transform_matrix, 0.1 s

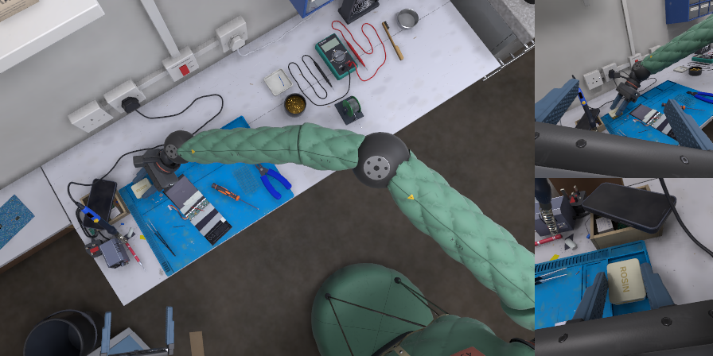R 913 416 780, 0 81 -59, 100 0 0, 43. L 603 493 1032, 86 -50 -7, -48 -76 -43, 110. Camera 603 171 1804, 13 -8 -99, -54 -84 -1
right matrix: -0.001 1.000 -0.001 0.913 0.587 0.001 0.810 0.416 0.810 0.000 -0.587 0.780; gripper: 0.043
left matrix: -0.161 -0.479 0.863 0.603 -0.410 -0.763 -0.500 0.493 0.898 -0.434 -0.074 1.032; gripper: 0.110

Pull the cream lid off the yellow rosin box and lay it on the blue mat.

right matrix: -0.001 1.000 -0.001 0.911 0.587 0.001 0.809 0.417 0.809 0.000 -0.587 0.780; gripper: 0.041
left matrix: -0.161 -0.479 0.863 0.603 -0.410 -0.763 -0.500 0.492 0.898 -0.435 -0.073 1.032
